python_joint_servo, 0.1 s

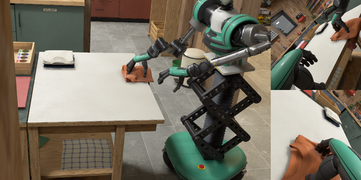R joints 35 12 -47 108 -11 -102 64, 500 -46 23, 7 -3 -100, 92 -38 7, 74, tips 15 3 125, 21 93 125, 4 92 125, -12 88 121, -26 86 110. L joints 23 110 -43 134 65 1 16, 419 260 101, 31 -17 -93, -72 60 -35, 62, tips 15 -8 124, 21 -85 126, 4 -86 125, -13 -86 122, -28 -88 109. Torso joints 227. Base. Camera 978 1721 855, -23 -86 -46, -97 22 9
right.servo_j([0.603, 0.204, -0.820, 1.882, -0.201, -1.772, 1.123])
right.gripper.move(0.074)
right.move_thumb(0.015, 0.003, 0.125)
right.move_index(0.021, 0.093, 0.125)
right.move_middle(0.004, 0.092, 0.125)
right.move_ring(-0.012, 0.088, 0.121)
right.move_little(-0.026, 0.086, 0.110)
left.servo_j([0.394, 1.926, -0.745, 2.344, 1.135, 0.015, 0.283])
left.gripper.move(0.062)
left.move_thumb(0.015, -0.008, 0.124)
left.move_index(0.021, -0.085, 0.126)
left.move_middle(0.004, -0.086, 0.125)
left.move_ring(-0.013, -0.086, 0.122)
left.move_little(-0.028, -0.088, 0.109)
torso.move(0.227)
base.move(0.000, 0.000, 0.000)

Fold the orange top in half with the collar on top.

right.servo_j([0.601, 0.205, -0.821, 1.881, -0.202, -1.771, 1.125])
right.move_middle(0.004, 0.092, 0.126)
right.move_ring(-0.012, 0.087, 0.121)
right.move_little(-0.027, 0.089, 0.109)
left.move_index(0.021, -0.086, 0.126)
left.move_middle(0.005, -0.086, 0.125)
left.move_ring(-0.013, -0.085, 0.122)
left.move_little(-0.027, -0.088, 0.110)
